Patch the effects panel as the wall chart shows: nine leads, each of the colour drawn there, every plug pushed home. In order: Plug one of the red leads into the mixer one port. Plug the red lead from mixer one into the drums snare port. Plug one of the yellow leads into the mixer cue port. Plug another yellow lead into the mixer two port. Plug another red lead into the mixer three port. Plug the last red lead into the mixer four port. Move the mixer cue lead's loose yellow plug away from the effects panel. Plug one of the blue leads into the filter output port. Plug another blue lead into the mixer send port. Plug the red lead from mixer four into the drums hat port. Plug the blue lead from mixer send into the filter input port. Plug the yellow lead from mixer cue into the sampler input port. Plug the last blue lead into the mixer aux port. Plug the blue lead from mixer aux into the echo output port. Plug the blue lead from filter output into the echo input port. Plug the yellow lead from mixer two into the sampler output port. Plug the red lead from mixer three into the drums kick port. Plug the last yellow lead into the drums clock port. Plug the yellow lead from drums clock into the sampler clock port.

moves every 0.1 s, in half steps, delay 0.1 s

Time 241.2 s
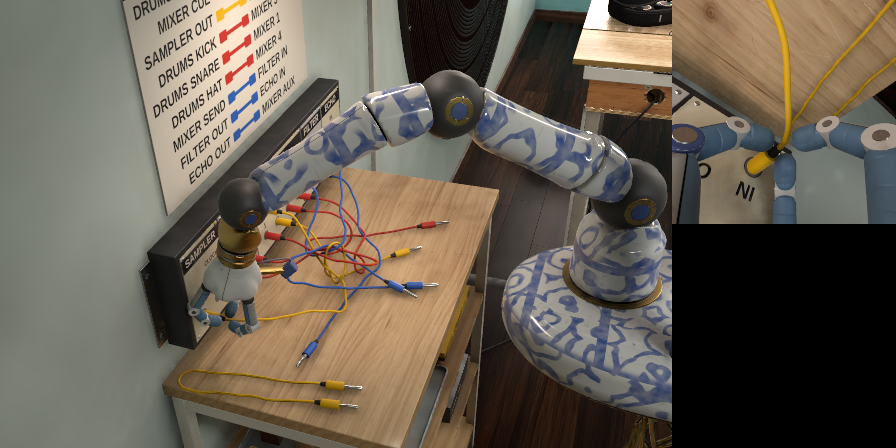C534 R445701480476597509477503403019t500482632i515508632m486509632e535616494

R522472494501502498500m500499500
R544468495499514497500t500501500
R565464498499528497500m501500500
R581470507498552496500
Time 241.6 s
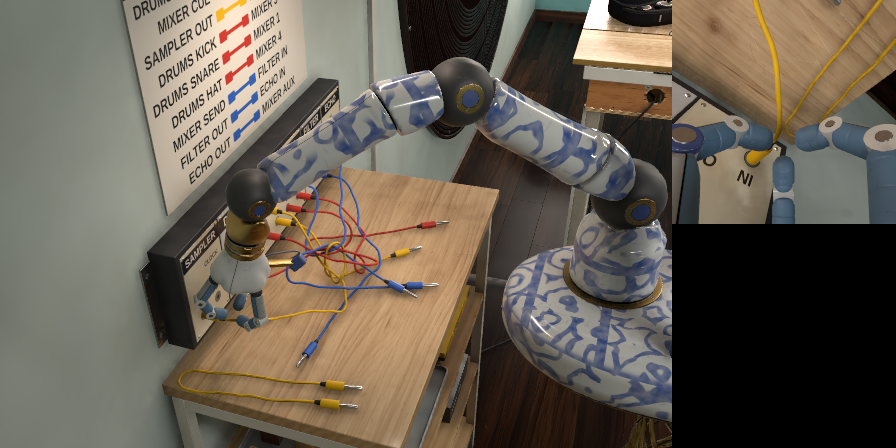C534 R451696478477597510474504404020t500482632i515509632m484509632e540610494

R586482519497574494500
R584490530495592493500
R581494539492602493500
R579498547492606493500
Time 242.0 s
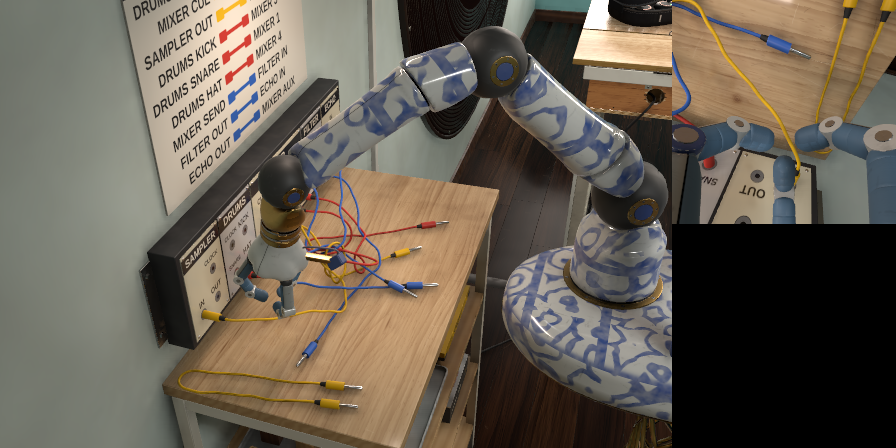C534 R468691482485598516432502427020t500483632i515509632m485509632e550599491

R576500552491606495500
R572502555490606497500
R570504558491606500500
R568506562491606500500
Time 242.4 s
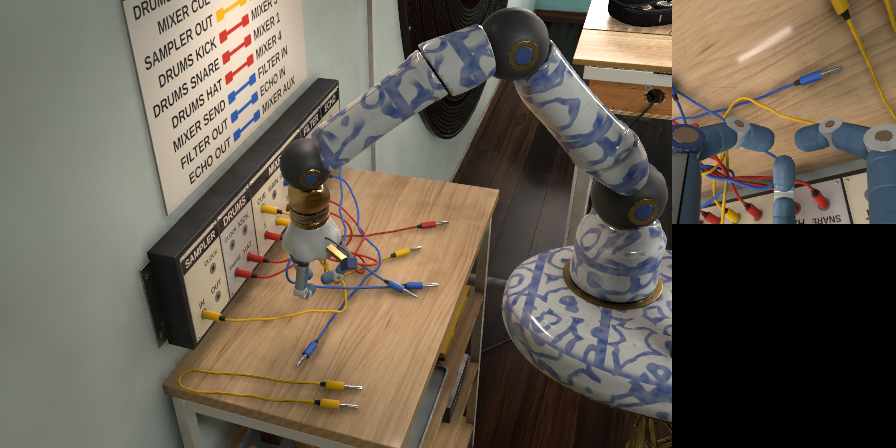C534 R484691492500599515400501492020t500483632i515509632m485509632e556593492

R566506565492606502500
R564508569493606505500
R564508569494604506500
R562510570496604507500
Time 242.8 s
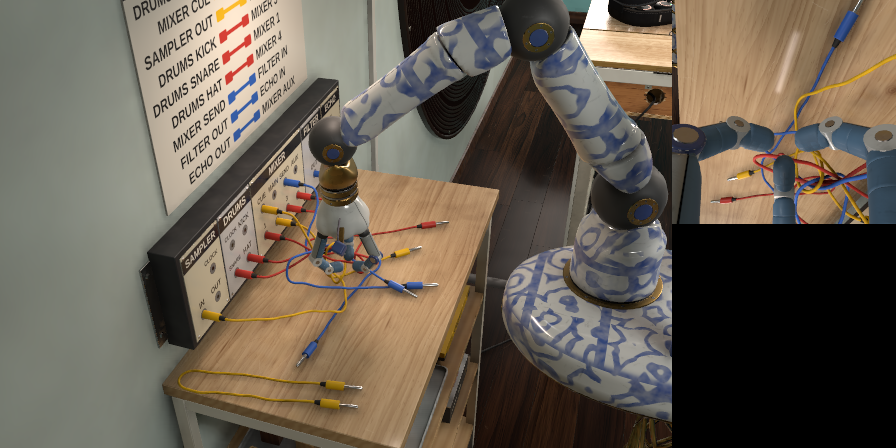C534 R498693505505600506423500563020t500483632i515509632m485509632e563588496

R558512568497602505500
R549514560499594506500
R539514550501580507500
R527514534502558505500
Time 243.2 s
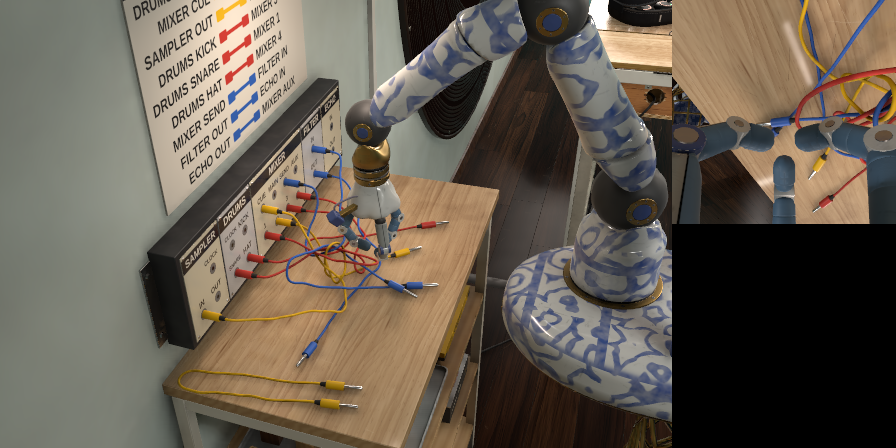C534 R509696519502600500484501599020t500483632i515509632m485509632e570584499

R514510520501536503500
R505506507500516500500
hold
R500500500
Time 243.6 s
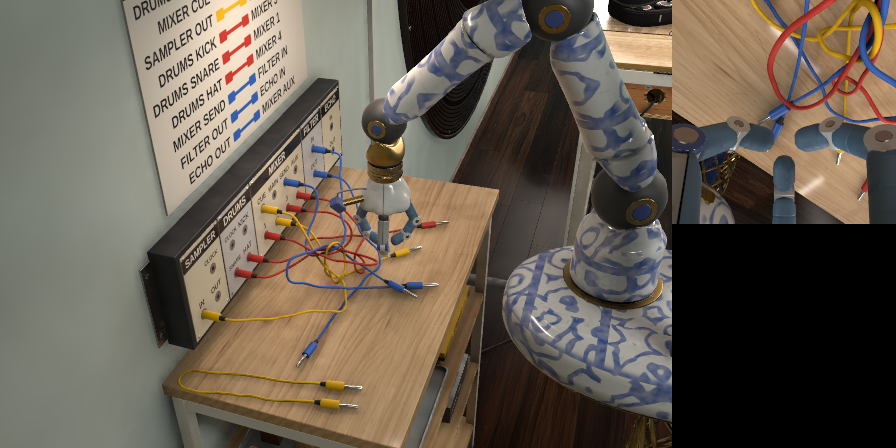C534 R513698524500600500515501599019t500483632i515509632m485509632e571584500

hold
R502502501502502501500t500496500i503501500m497501500
R508510502502506504500t500495500i504502500m496502500
R514520503502514508500
R514542508504526514500
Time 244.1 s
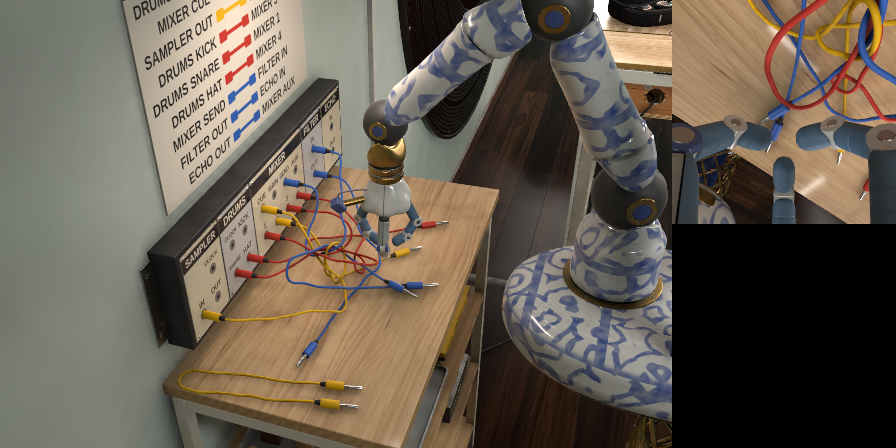C534 R513699524499600500516500599025t500480632i517510632m483510632e571584500

R506560513507536520500
R495568518510536519500
R487564518509530517500
R482556515505520512500
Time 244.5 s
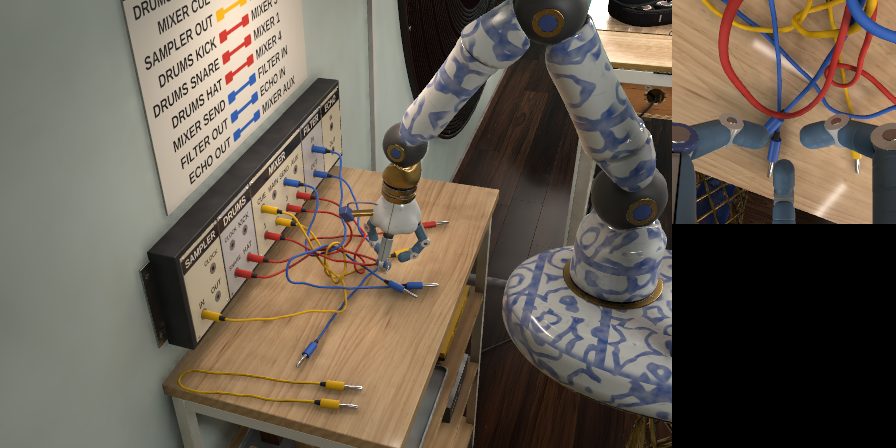C534 R514710527488599506538499593029t500478632i519511632m481511632e568585500

R482546511503510506500
R486530508
R491518504
hold
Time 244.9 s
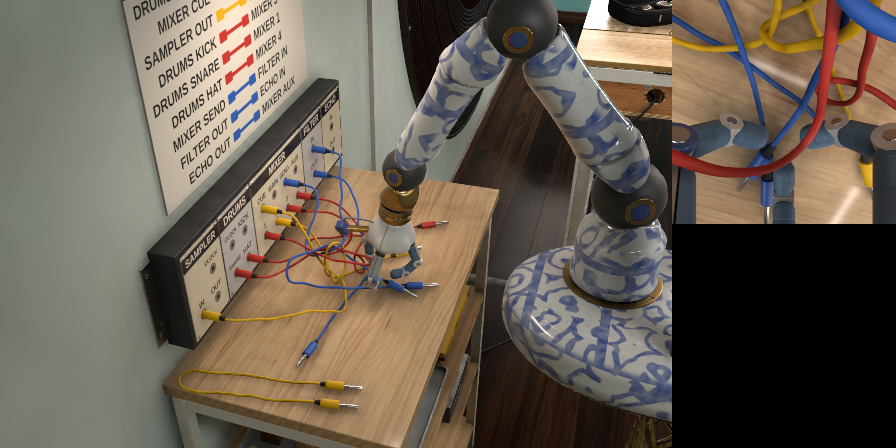C534 R510720529484598510546499589029t500478632i519511632m481511632e559590501

R499502502
hold
hold
R499502497502496505500t500505500i496497500m504498500
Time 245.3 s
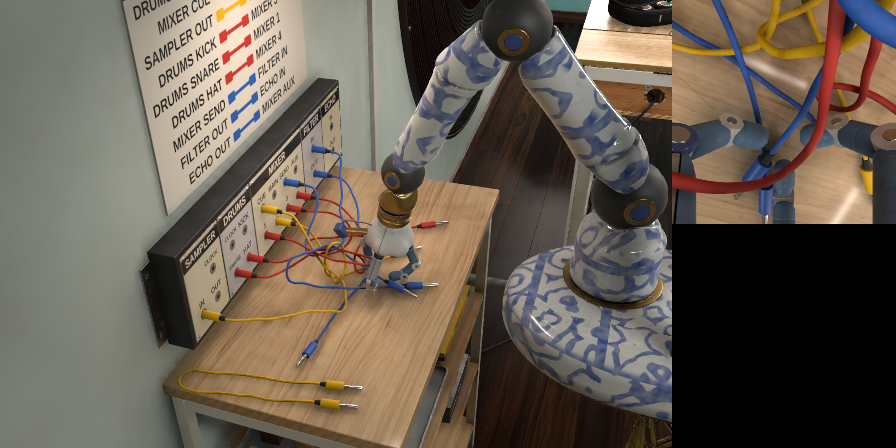C534 R510721530483598510546499589029t500478632i519511632m481511632e559591502

R498504495504494509500
Rt500505500i496498500m504498500
Rt500503500i496498500m504498500
R500498500t500503500i496498500m504497500
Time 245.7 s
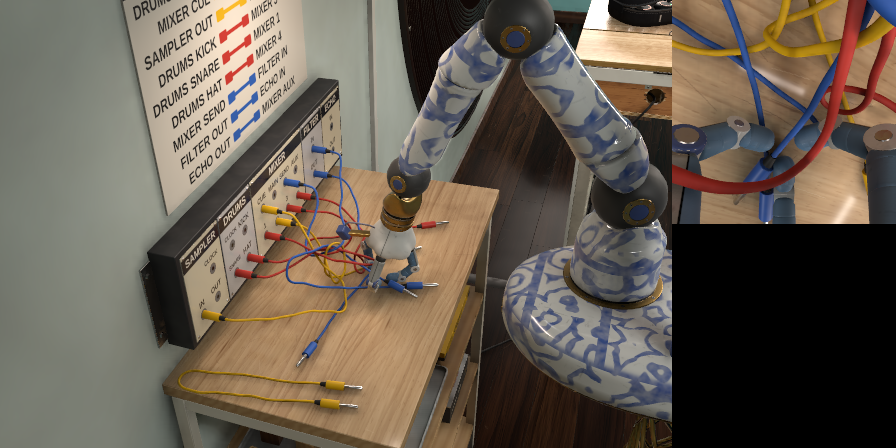C534 R509721529479597511544499590019t500483632i515509633m485509633e559591503

Rt500503500i496498500m504497500
R500498500t500504500i496497500m504497500
R500498500t500504500i496497500m505498500
Rt500504500i496497500m505498500
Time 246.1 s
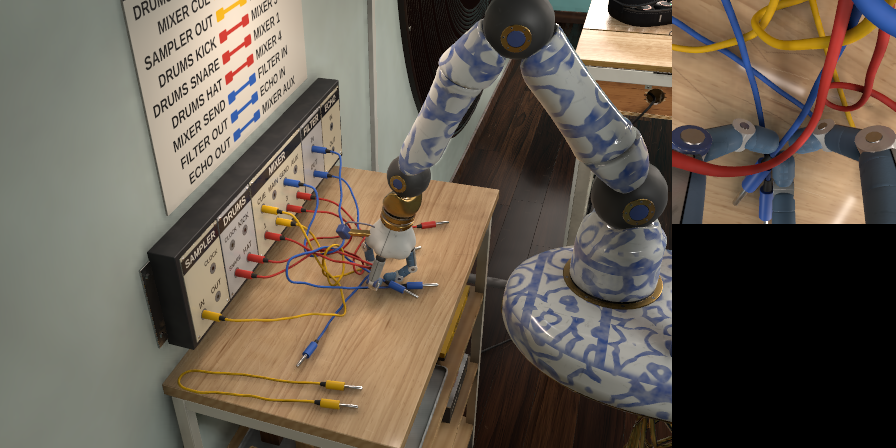C534 R509721529479597511544499590009t500487632i511506633m489506633e559591503

R500498500502500501500t500505500i495497500m505497500
Rt500505499i494497499m505497499
R500498500t500504499i494497499m505496499
R503496499t500502498i497498497m503498497
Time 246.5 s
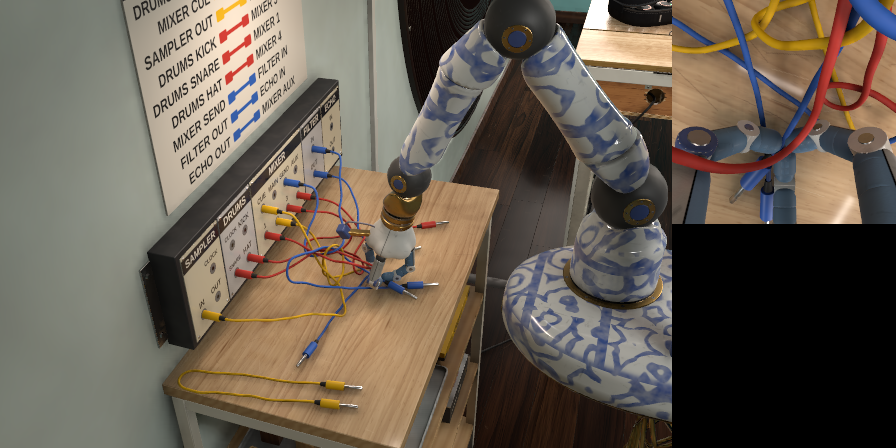C534 R509721529479597512544499590004t500489634i509505635m492505635e560590502

R506490497t500506497i493496495m506496495
R512482495t500507496i492496494m508495494
R516478493
R514480492t500506496i492495494
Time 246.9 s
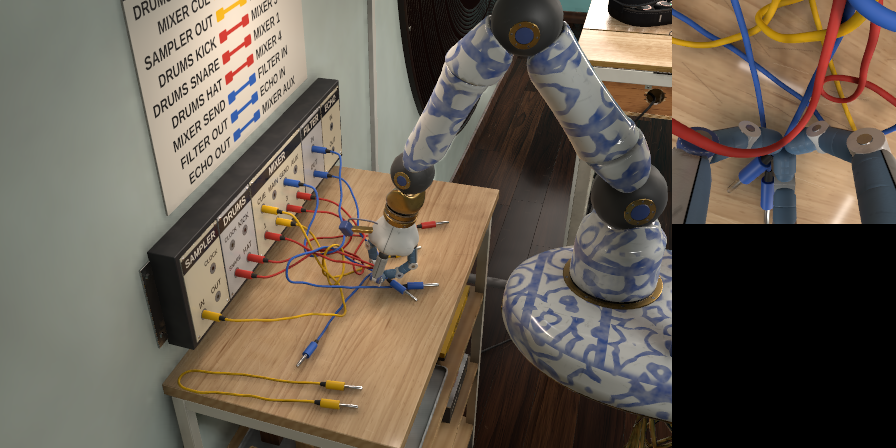C534 R511718528479597512544499590002t500490634i507505634m493505634e562589501

R510484494
R506490497m508495494
R503496499
hold
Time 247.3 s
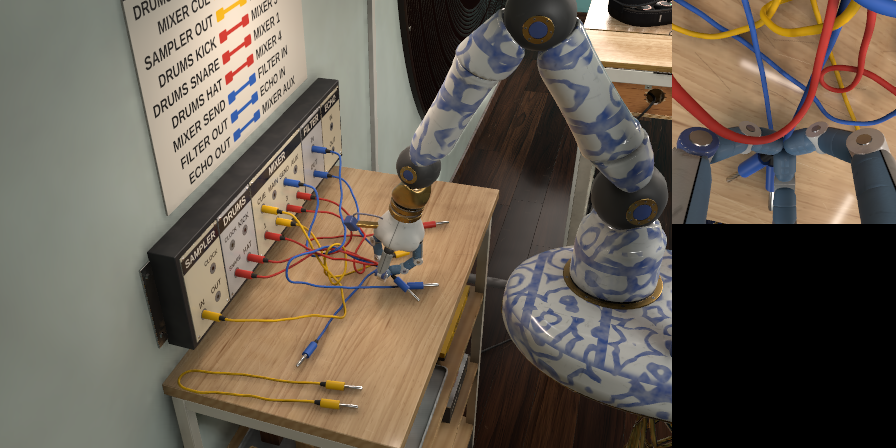C534 R513716527478597512544499590002t500491634i507505634m493505634e566587499

Rt500506496i492495494
Rm508494493
R500494500i493495494m507495494
R500482500t500500497i499499496m502498496
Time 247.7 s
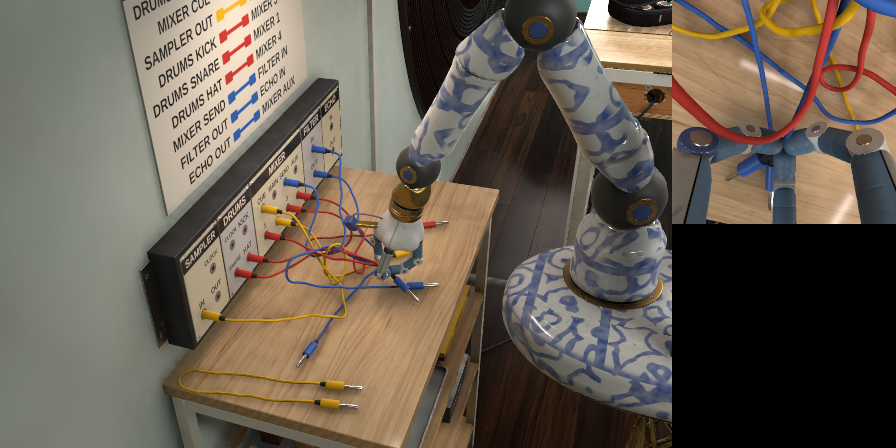C534 R513715527479597512544499590001t500491634i507504634m493505634e566587499

R506462497t500494499i505503498m495503498
R517442491t500492499i508504499m492504499
R524438486t500493500i509504500m491504500
R524454486i505502501m495503501
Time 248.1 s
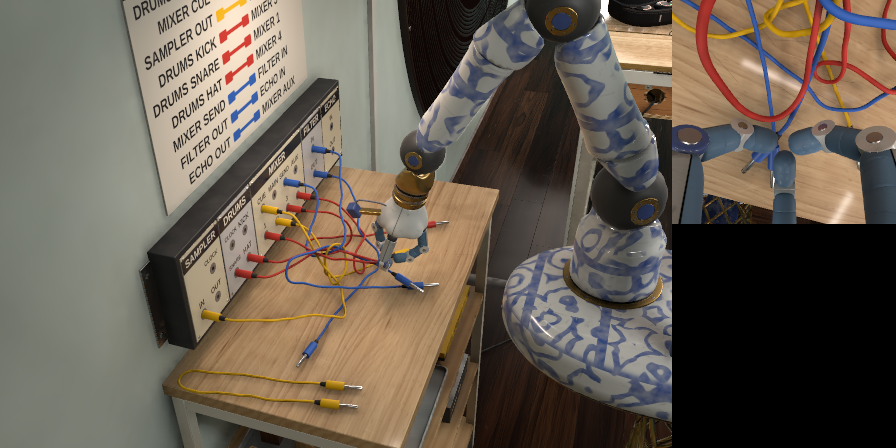C534 R515706526478597512544499590014t500484632i512507632m488507632e572583497

R517476491498500499500t500499500m498501500
R507490495
R503498499
hold
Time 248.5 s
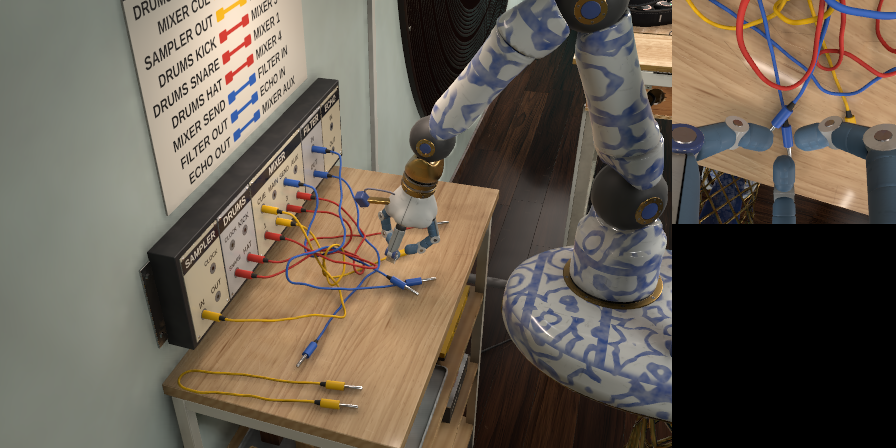C534 R518702524478597511544500590020t500482632i516509633m485509632e581580496

hold
R498508503499492497500t500498500i501501500m498501500
R499520506498482495500t500496500i504502500m496502500
R497534510497464489500
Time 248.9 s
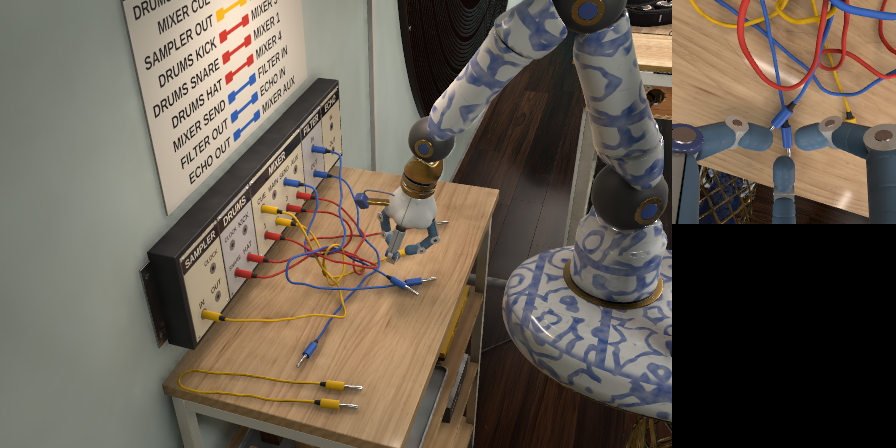C534 R518703525479597510540499592022t500481632i516509633m484509632e580580496

R495546513495446484500
R495552513495436481500
R493554512495436481500
R495550509497448485500
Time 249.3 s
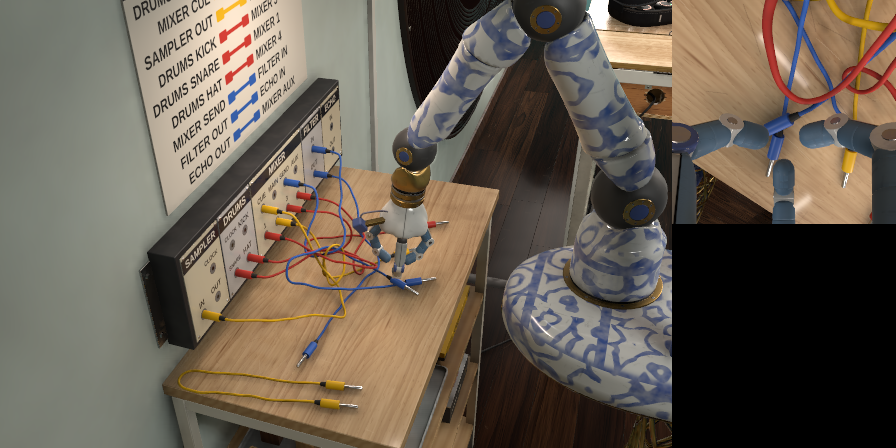C534 R517713527489599501503499600028t500478632i519511633m481511632e569585502

R496546507500464488500
R498538503500480496500
R499530502
R502520501
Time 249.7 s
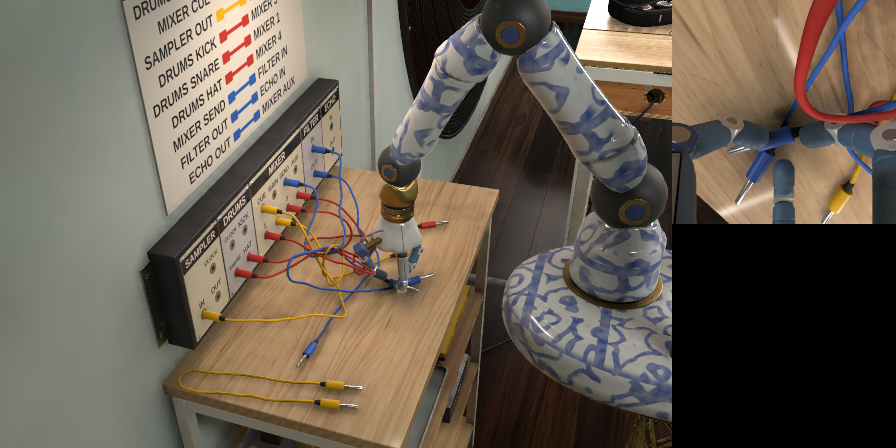C534 R516722528496600499480500598028t500478632i520511633m481511632e559591507

R502512501i499500500
R500506500
hold
hold
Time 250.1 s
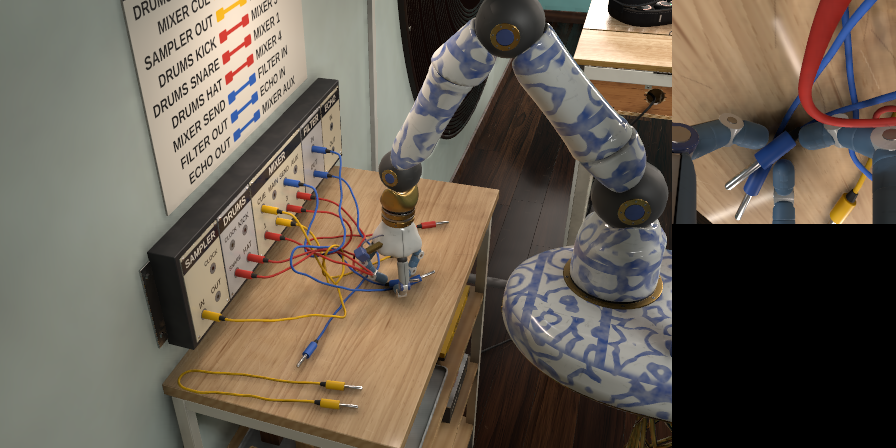C534 R516724528495600499480500598028t500478632i519511631m481511632e557592508

Ri500501502
R503504499500498496500t500503500i501501501m502499500
R505512498504492477500t500505500m504498500
R507520499507484463500
R507518499506488469500t500499500i502502503m504498500
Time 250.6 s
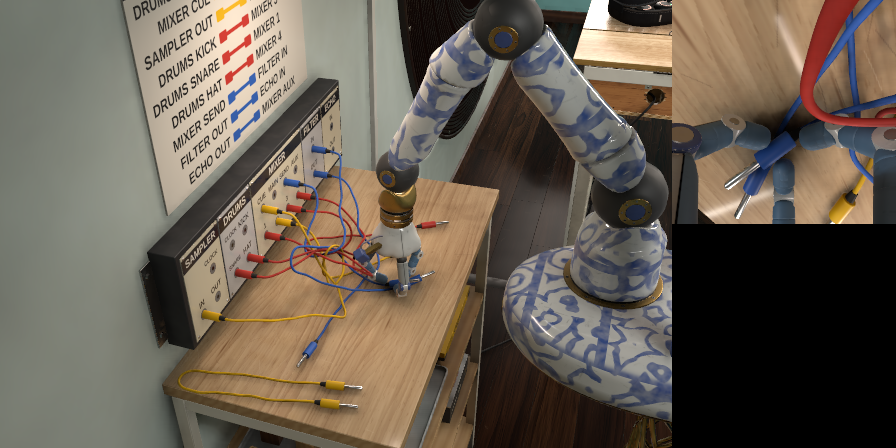C534 R517724528501600500478500597026t500480632i520511630m482510632e555594507

Ri504502505m504498500
R509510500501500494500m504498500
R507510499i505503505m504498500
Rm504497500
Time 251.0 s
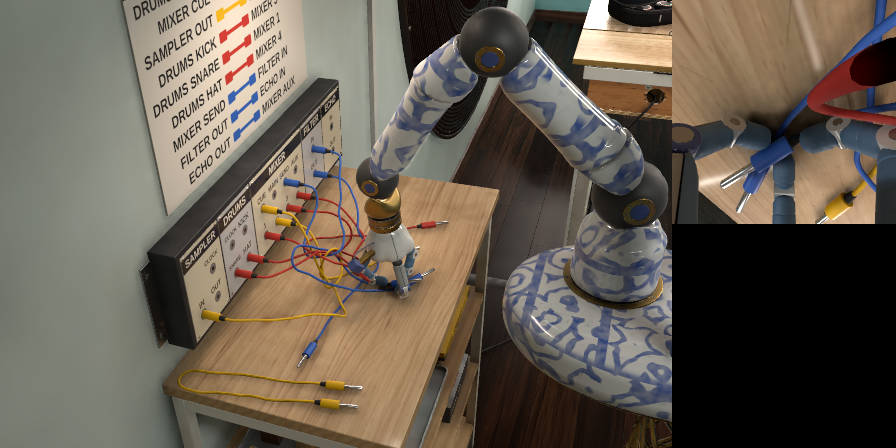C534 R517725528512599504472500596023t500480632i520511627m487508632e551597503

Rm504497500
Rt500501500m501499499
Rt500504499i500501504m503498497
R504508500t500506497i497499502m507496494
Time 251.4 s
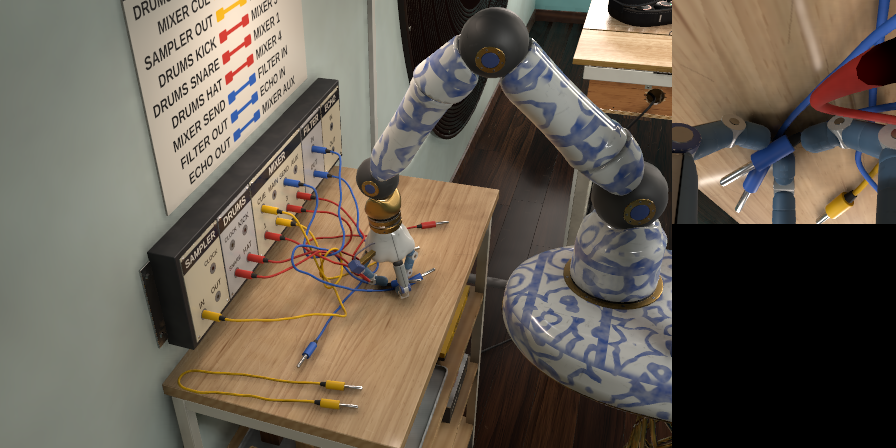C534 R518725528513599504472500596021t500480632i520511627m490506633e551597502

Rt500507496i495498501m508495493
R505504498t500506497m508495494
R507496499i495498501
R509486500
